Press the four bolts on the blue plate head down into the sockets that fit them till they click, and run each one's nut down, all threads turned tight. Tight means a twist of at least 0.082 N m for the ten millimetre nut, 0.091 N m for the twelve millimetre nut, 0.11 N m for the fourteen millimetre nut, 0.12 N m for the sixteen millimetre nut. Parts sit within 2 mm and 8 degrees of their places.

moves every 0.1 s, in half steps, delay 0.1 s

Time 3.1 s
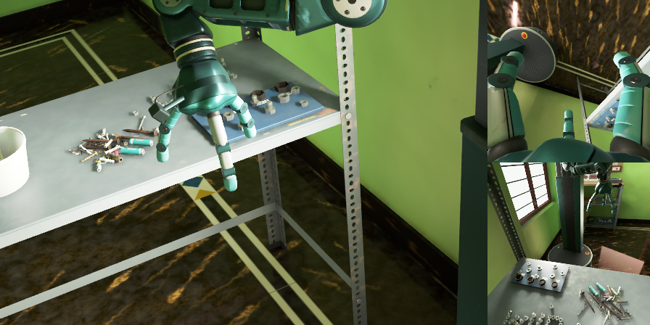C533 R467665517500600500469500595148t500416653i573542653m427542653e525603516

hold
B503500505
B512500516
B525501533
R497502503 B536502549
B545502561
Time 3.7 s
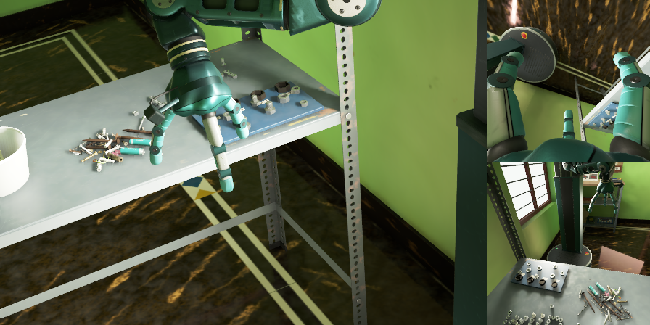C533 R462664515500600500461499592148t500416653i573542653m427542653e519603521

B551503567
B554503572
R499500498 B552504572
B548503565
B541502555
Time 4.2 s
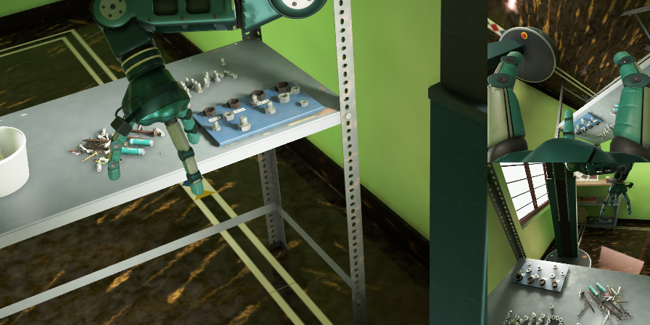C533 R446665512500600500439500579148t500416653i573542653m427542653e501603531

B532502541
B520501528
R504498499 B510501512
B510501507
B522501515
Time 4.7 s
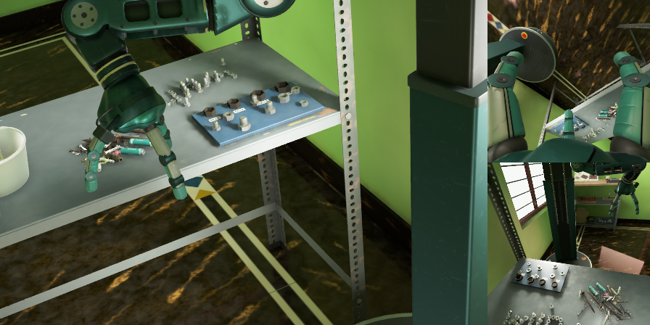C533 R440665510500600500432500573148t500416653i573542653m427542653e493603534

R499500502 B538501526
R491504508 B551502533
B558502538
R493502504 B561503541
B558502539
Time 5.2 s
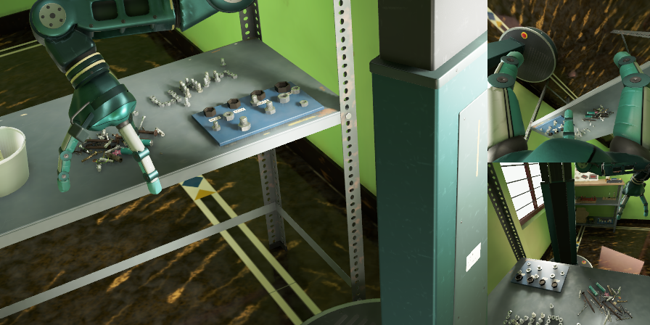C533 R424665515500600500424500564148t500416653i573542653m427542653e475603545

B550502534
B538501525
B524501516
R504500501
hold
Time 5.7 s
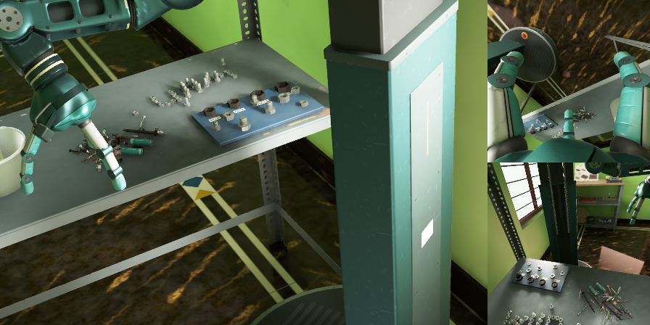C533 R413665518500600500419500558148t500416653i573542653m427542653e461603551

hold
hold
R498500499
hold
hold
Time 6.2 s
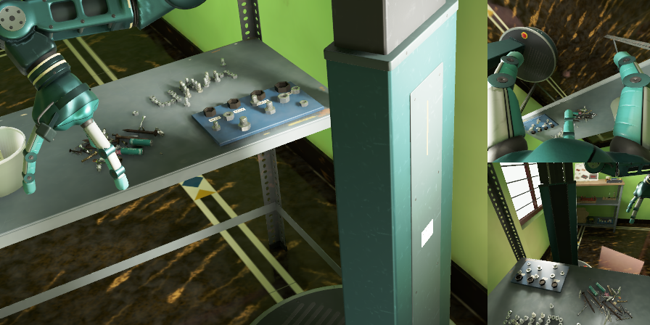C533 R414665517500600500419500558148t500416653i573542653m427542653e461603551

hold
hold
hold
R496502507499500502500t500501500i499500500m501500500
R488508520500498506500t500507500i494497500m506497500
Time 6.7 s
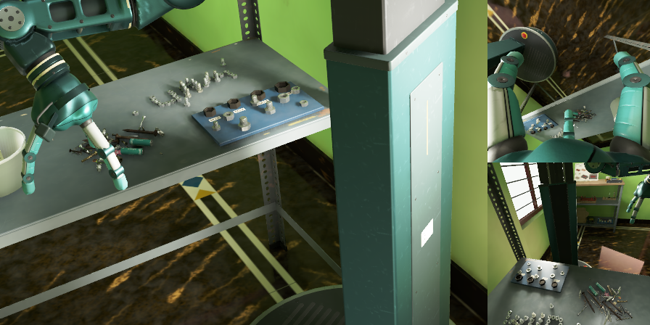C533 R414665517499600500419500558148t500416653i573542653m427542653e461603551

R479514536499496510500t500512500i490494500m510494500
R473518552500494515500t500511500i490494500m510494500
R468522574500492521500t500509500i491495500m509495500
R466526590504488524500t500506500i491495500m509495500
R469526601506486524500t500505500i491495500m509495500
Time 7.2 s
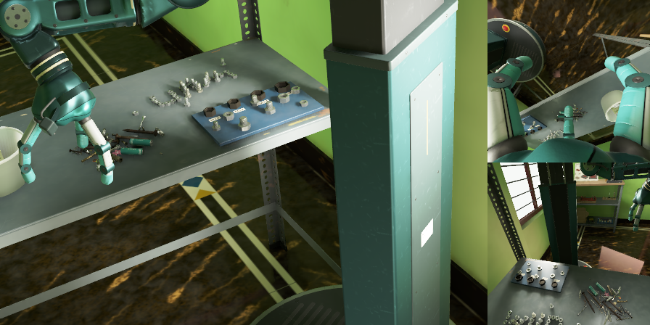C533 R406670533485599500416487553120t500431653i559534653m441534653e464606558

R473524602508484523500t500505500i491495500m509495500
R484522601509484521500t500506500i491495500m509495500
R490520599509482519500t500508500i490495500m510495500
R501518598510482515500t500508500i490494500m510494500
R507518598513480514500t500508500i490494500m510494500
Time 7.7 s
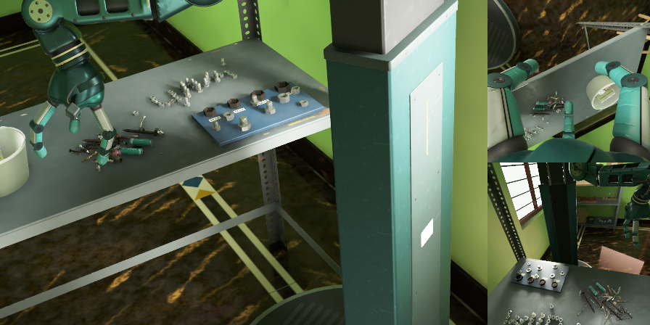C533 R401675560467594502413469538093t500441653i545526653m455526653e471609566

R516518596513480512500t500508500i490494500m510494500
R523516594514478508500t500508500i490494500m510494500
R531514590515478506500t500508500i489494500m511494500
R540514586514476502500t500511500i489494500m511494500
R548514580515476500500t500512500i489493500m511493500
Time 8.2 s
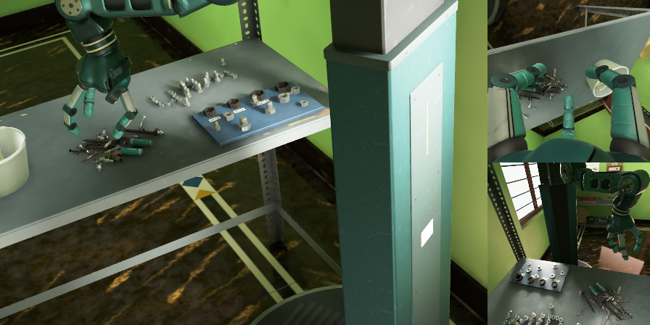C533 R408680584460591505410460516062t500453653i531518653m470518653e479611570

R553514577513476498500t500512500i489494500m511494500
R560512573514476496500t500513499i495497499m505497499
R568512569513476491500t500513499i495497499m504497499
R574512563512476489500i498499499
R579512558510476486500t500509496i484491493m516491493
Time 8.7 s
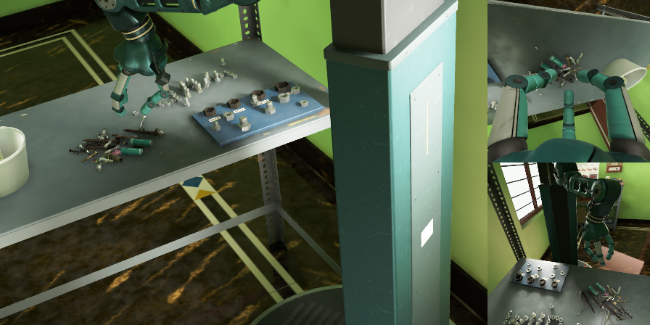C533 R424683603463593506407464491034t500473652i521512652m479512652e488613571

R585508553509476484500t500501500i499500500m501499500
R591508547508476479500t500501500i498499499m502499499
R597506540505478476500t500516494i485491490m515491490
R600506535503478476500t500499501i504502502m496502502
R604504528501478473500t500500501i501500501m499500501
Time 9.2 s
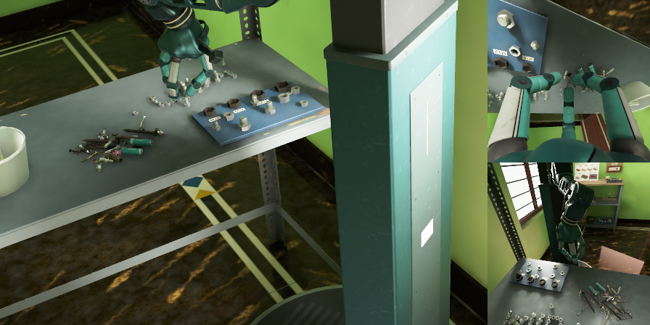C533 R449685615479598504407481470005t500484648i507504646m492504646e496614568

R604500521499478473500t500493504i512507506m488507506
R592498514497482474500t500498502i507504503m493504503
R574498509498486479500
R551498504498490485500
R531498501498494491500
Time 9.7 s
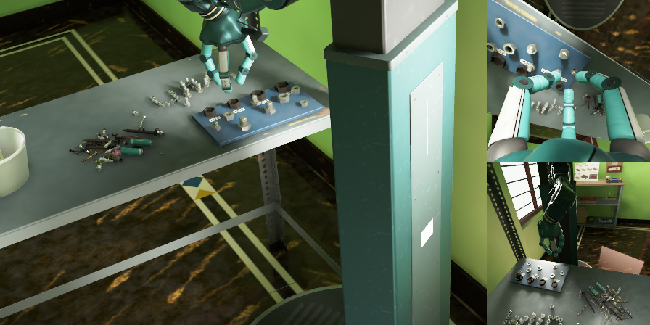C533 R471685619498600500410498456029t500477653i519511652m481511652e501614564

hold
R502500501
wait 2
R500500500
hold
R500510500e500510500
R500526500e499526502
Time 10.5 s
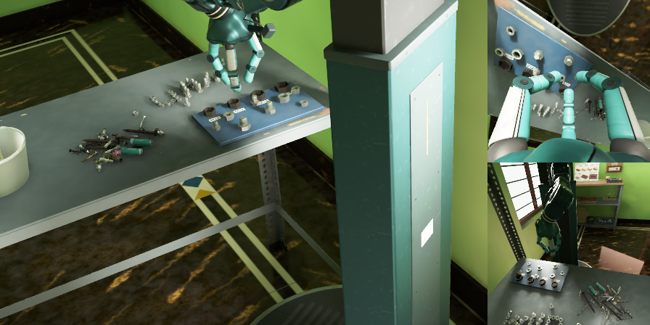C533 R473685619500600500411500455029t500477653i519511652m481511652e501614564

R500542500e499540502
R500550500e498544501
R500552500e498544501
R500546500e499542502
R500536500e500542500
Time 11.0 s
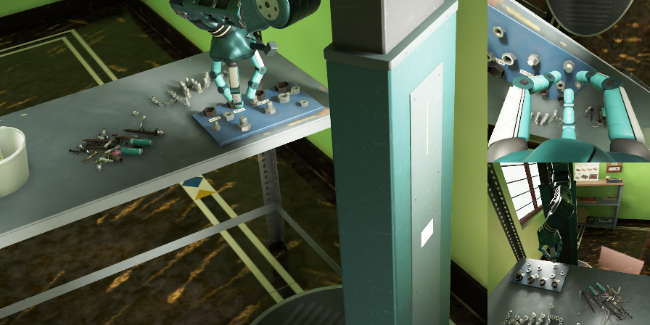C533 R473697619500600500411500455029t500477653i519511652m481511652e501625564

R500524500e502538499
hold
hold
hold
hold
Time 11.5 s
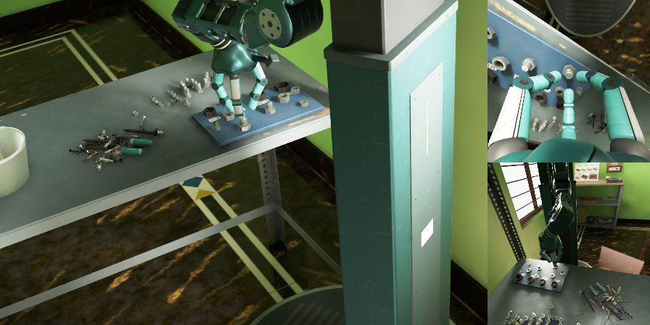C533 R473701619500600500411500455029t500477653i519511652m481511652e502630563

hold
R500504500
R501512498
R501520498
R501526496
R501520498
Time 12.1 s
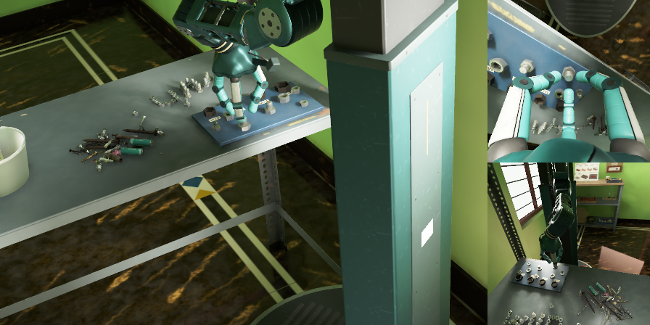C533 R473704618500600500411500455029t500477653i519511652m480511652e501630564

R501512498
hold
hold
hold
Rt500505500i496498500m504498500
hold
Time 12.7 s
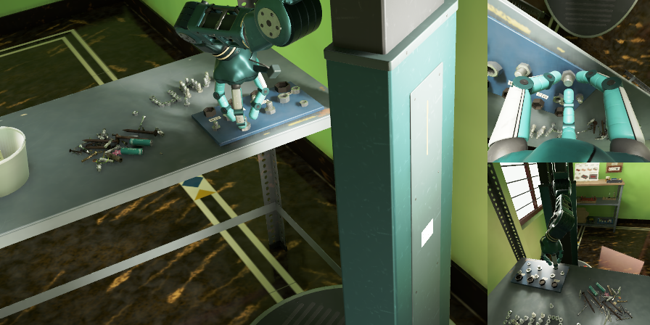C533 R473706618500600500411500455028t500478653i519511652m481511653e501630564

Rt500505500i496497500m504497500
Rt500505500i496497500m505497500
Rt500503500i498499500m502499500
Rt500504498i495497497m505497497
Rt500502500i498499500m502499500
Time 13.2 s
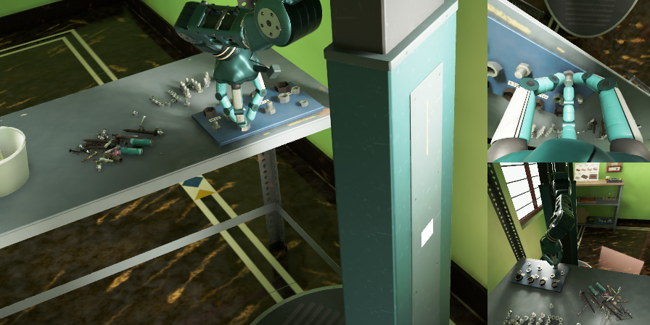C533 R473706618500600500411500455015t500485652i514508652m487508652e501630564

Rt500504498i495497498m505497498
Rt500508496i490494495m510494495
Rt500513493i484491490m516491490
Rt500512494i485491491
hold
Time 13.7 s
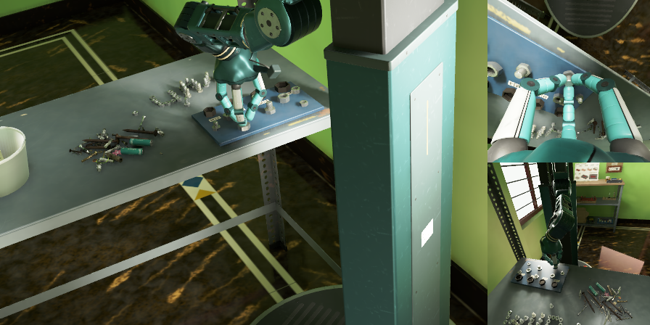C533 R473706618500600500411500455010t500487651i512507651m489507651e501630564

hold
R500494500
R500486500
R506476508501502498500
R512468522501504498500
R523470544500508500500
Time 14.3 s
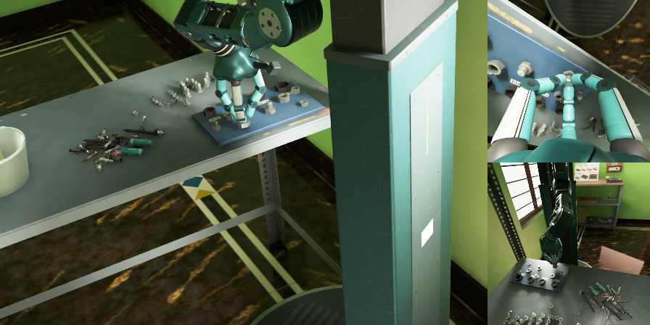C533 R474702619500600500410500456010t500487651i512507651m489507651e501630564

R534480562500512500500
R545490577500514500500
R548496588500514500500
R552500594500514500500
R551502591501514498500
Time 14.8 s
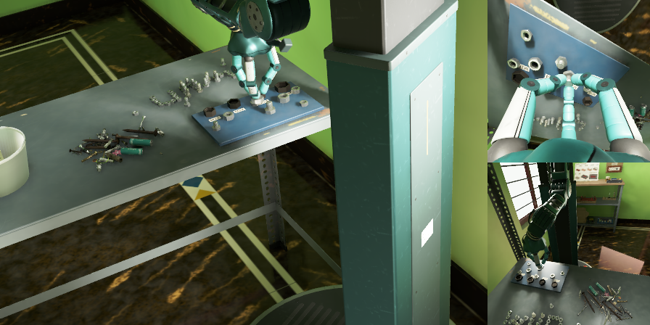C533 R484699638500600499406499466010t500487651i512507651m489507651e495629575

R547506582501516498500
R540510572502514499500
R529514552502510499500
R518514532501506498500
R506510514
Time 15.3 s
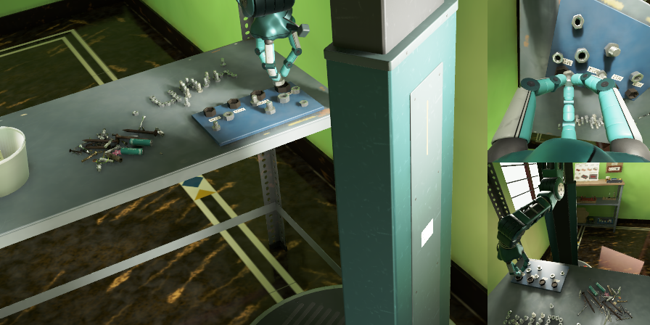C533 R494701656500600500403500477010t500487651i512507651m489507651e493626591

hold
R501500498502500501500
hold
hold
hold
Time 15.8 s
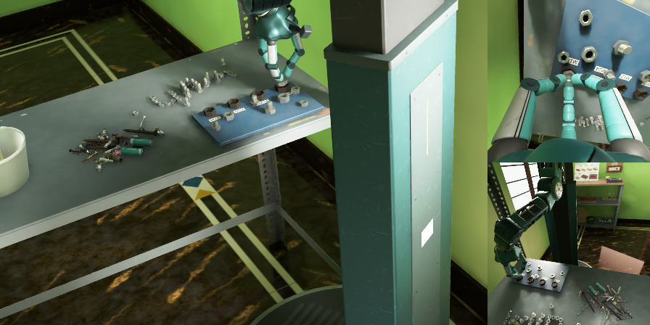C533 R495702657500600500403500477010t500487651i512507651m489507651e493626591

hold
R499500502500502500500
R499500502500504500500
R499500502
R502502501500502500500
R502506501500502500500
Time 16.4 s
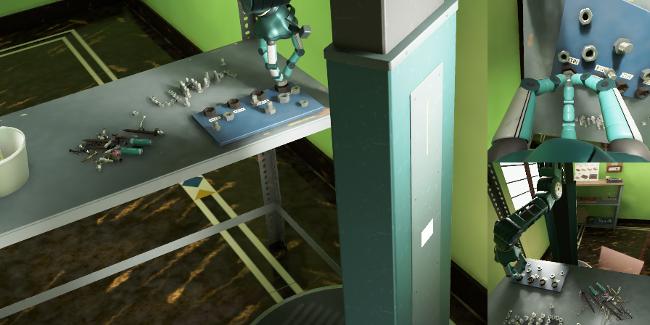C533 R495703657500600500402500479010t500487651i512507651m489507651e493625592

R500508500
R500510500
R500512500
hold
hold
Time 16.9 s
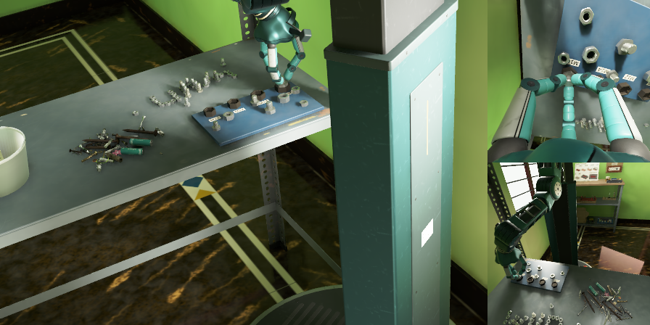C533 R495705657500600500402500480010t500487651i512507651m489507651e493625593

hold
Rt500508497i489494494m511493494
Rt500503499i496498498m504498498
Rt500499500i501500500m499500500
Ri501501500m499501500
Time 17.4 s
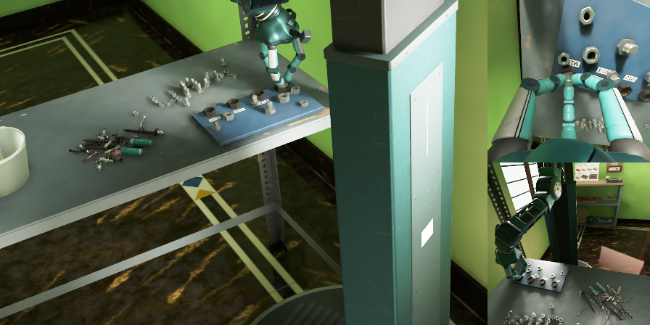C533 R495705657500600500402500480011t500486652i512507652m488507652e493625593

Rt500498500i501501500m499501500
Rt500498500i502501500m498501500
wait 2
Rt500498500i502501500m498501500
Rt500498500
Rt500498500m498501500
R500492500i501501501m498501501
R498486499t500502501i499499501m501499501
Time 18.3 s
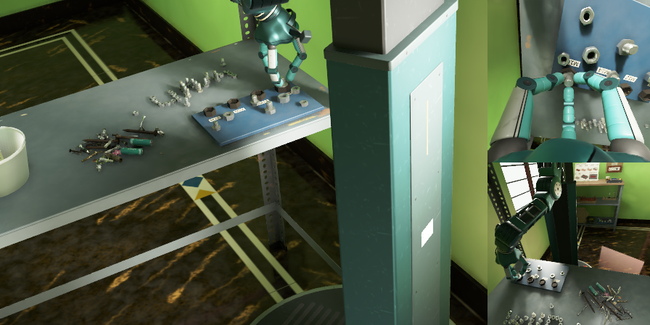C533 R495705657500600500402500480021t500481652i516509652m484509652e493625593

R499484498t500504499i495497498m505497498
R499486498t500518491i478487486m523487486
R501490498t500504498i494497497m506497497
R500496500t500513493i484491490m516491490
Rt500492504i508505505m492505505
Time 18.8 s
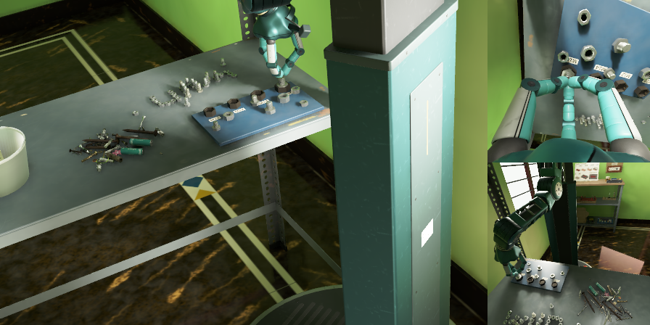C533 R495702657500600500402500480001t500490649i507504648m493504648e493626591

Rt500498501i501500501m500500501
Rt500494504i506503505m494503505
Rt500500502i501500503m499500503
Rt500501502m500500503
Rt500504501i497498501m503498501
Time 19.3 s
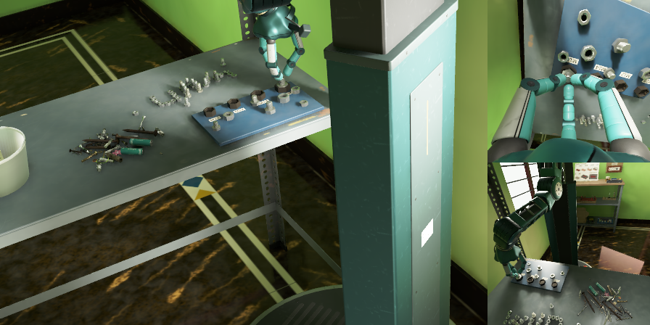C533 R495702657500600500402500480009t500487652i511506652m489506653e493626592

Rt500505500i496497500m505497500
Rt500505500i495497500m505497500
Rt500505500i495497500m505497500
Rt500507496i490494494m510494494
R500504500t500516491i480489486m520488485
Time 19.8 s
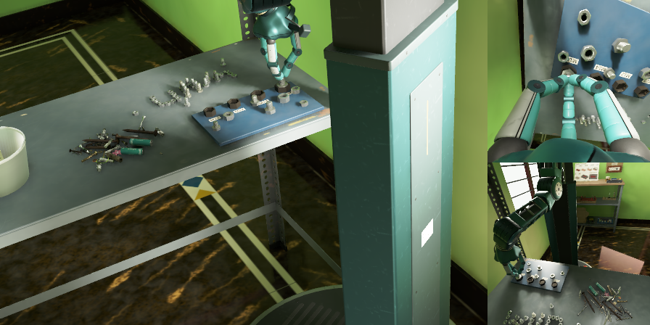C533 R495702657500600500402500480000t500492653i507504654m493504654e493626592

R500510500t500509495i488493493m513493492
R500514500t500505499i494497498m507496497
R501520498t500504499i495497498m506496497
R501526498t500508497i491495495m511494494
R501530498t500507496i492495496m510494494
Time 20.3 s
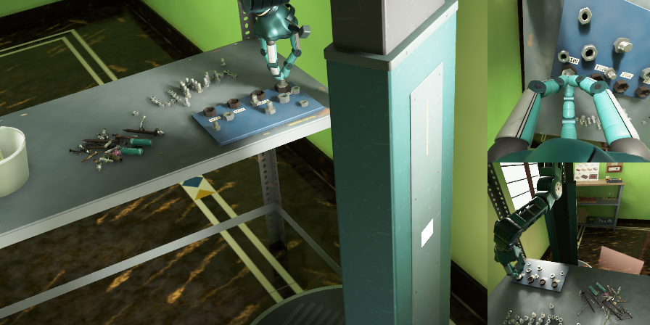C533 R495702657500600501402500480000t500492653i506503652m493504654e493625593

R501532498
hold
hold
R501530498
R501522498
R501512498t500507497
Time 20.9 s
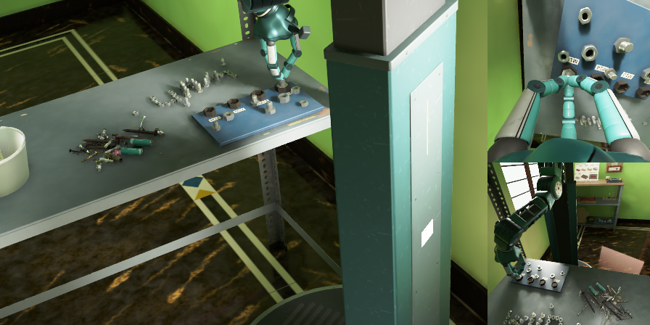C533 R495703657500600501402500480000t500492653i506503651m493504654e492625593

R501504498t500502498i497498498m504497496
R501496498t500492499i507504500m494503498
R501492498t500486500i513508500m488507499
R501490498t500486501i513507501m488507500
R501494498t500491501
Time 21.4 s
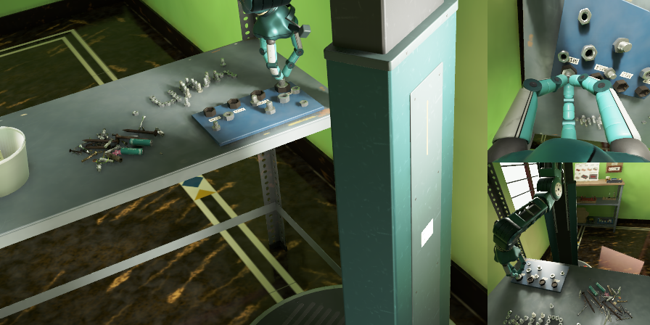C533 R495701657500600500402500480014t500483652i513507652m487507652e493626592

hold
Rm498501500
hold
Rt500501500i499500500
R498498491
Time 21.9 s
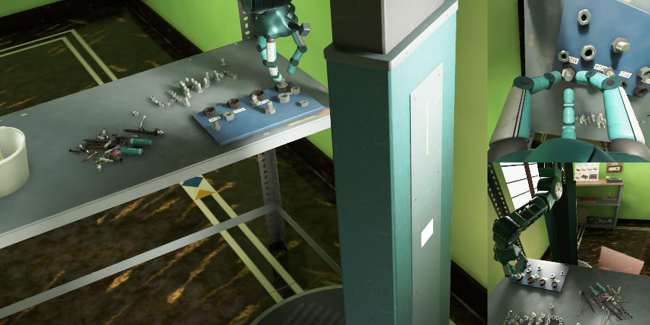C533 R495701657500600500402500480029t500477653i519511653m481511652e493626591

R495498482
R488500463m501500500
R481500449
R479500434500498500500
R477500427
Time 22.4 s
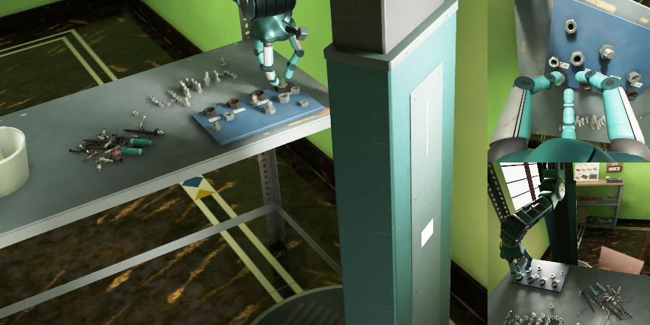C533 R492701649500600500402500480027t500478653i519511653m481511652e494628581

R479500429
R480500440
R485500458
R491502474
R497502489
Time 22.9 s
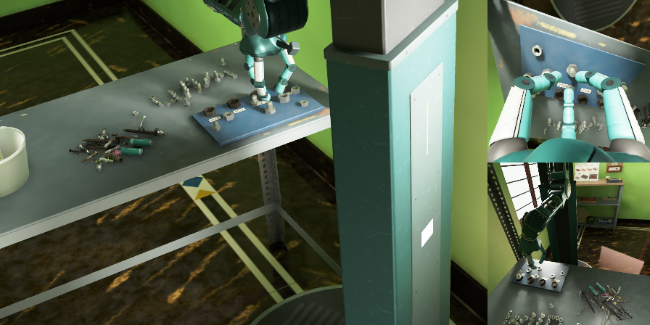C533 R487700633500600501402500479027t500478653i519511653m481511652e497630570

R499500496498498499500
hold
hold
R499506502
R499514502499500502500
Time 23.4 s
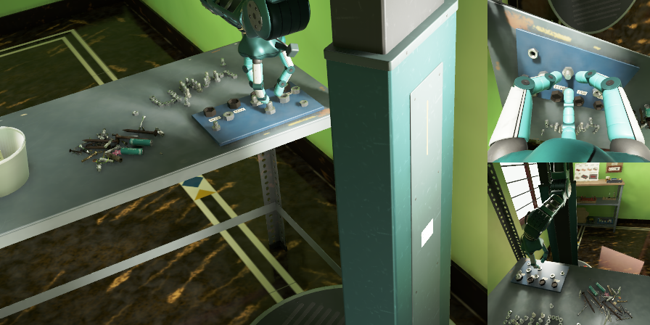C533 R487701632501600500402501478027t500478653i519511653m481511652e497630570

R500522500
R500528500
R500522500
R500512500
hold
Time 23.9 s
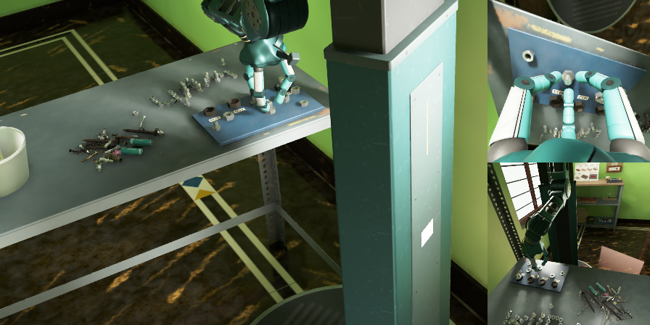C533 R487706632500600499402500478027t500478653i519511653m481511652e497630572

hold
Rt500504500i497498500m502499500
Rt500506500i495497500m504498500
hold
Rt500506500i495497500m504498500
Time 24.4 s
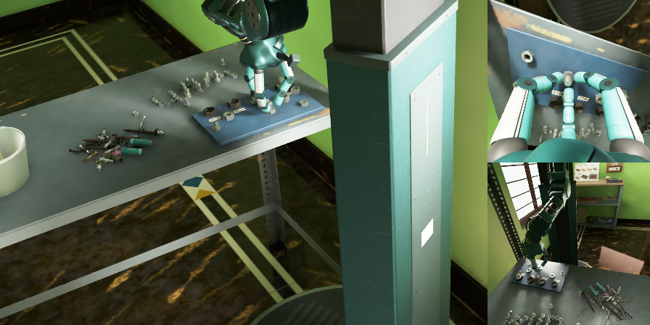C533 R487706632500600500402500478019t500483653i515509653m484509652e497630572

Ri496498500m504497500
Rt500501500i499499500m502499500
Rt500505498i494496497m505497498
Rt500501499i498499499m503499499
Rm502499500
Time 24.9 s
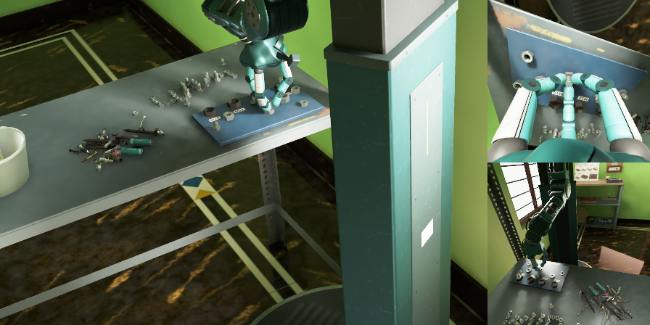C533 R487706632500600500402500478011t500487653i512507652m487507652e497630572

Rm502499500
Rt500501500m503498500
hold
hold
R500494500m503498499
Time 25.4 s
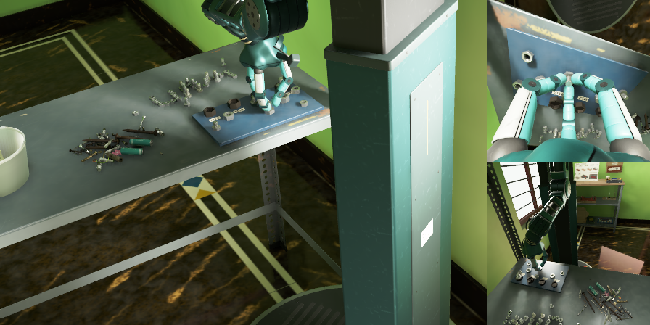C533 R487706632500600500402500478011t500486653i512507653m488507653e497630572

R500488500500502500500t500502499i498499499
R499476504500508500500
R497468510500514500500i497498499m503498498
R494470521500524500500t500502499
R490482528500532500500m504498498
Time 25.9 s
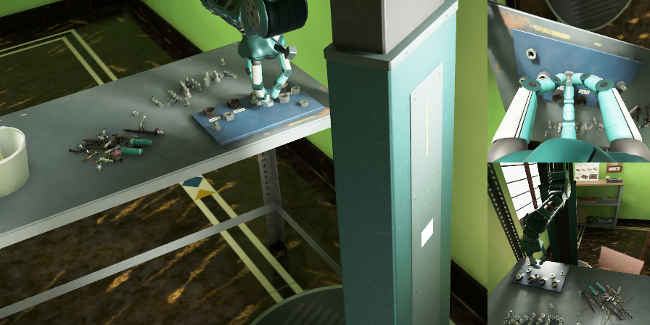C533 R486700634500600500401500488011t500487653i512507653m488507653e496629574

R487492538500536500500m504498498
R486498542500538500500t500503499
R485498544500538500500
R484500541500536500500
R487506538500536500500i496498498m504498497
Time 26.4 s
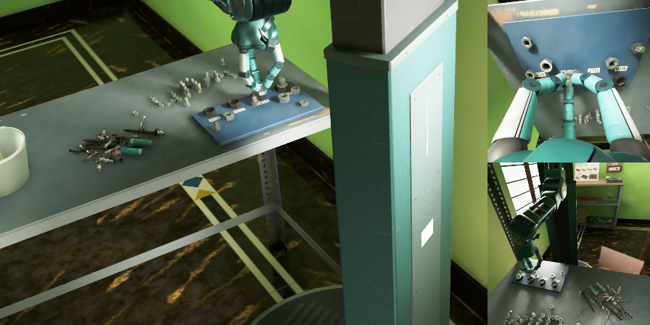C533 R483700645500600500402500521010t500487653i512507653m488507653e490626589

R489512532500534500500
R491514524500528500500m504497497
R494514515500520500500
R498510506500512500500m505497498
hold
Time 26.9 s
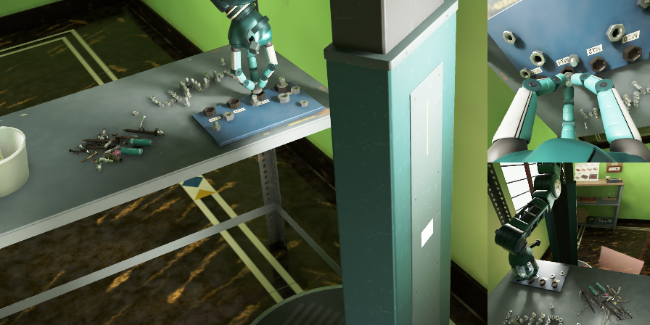C533 R481703650500600500409500543010t500487653i512507653m488507652e487622600

hold
Ri496497498
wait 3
R502500501t500503498i495497497
R502502501
R502504501
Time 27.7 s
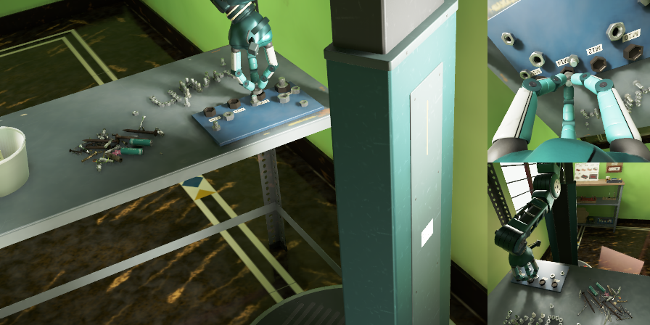C533 R481703650500600500410500543010t500487653i511507653m488507653e487622600

R502506501m506497498
R500510500
R500510500
R500506500t500504499
Rm506497497
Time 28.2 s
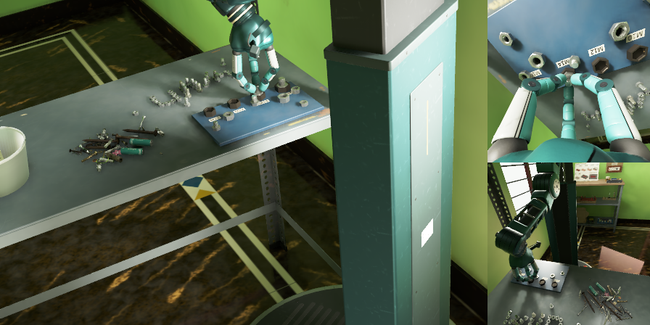C533 R481705650500600500410500543010t500487652i511507652m489507653e486621601

hold
hold
Rt500501499i497498498m504498497
Rt500496499i501500498m500500497
Rt500495498i502501498m499501497
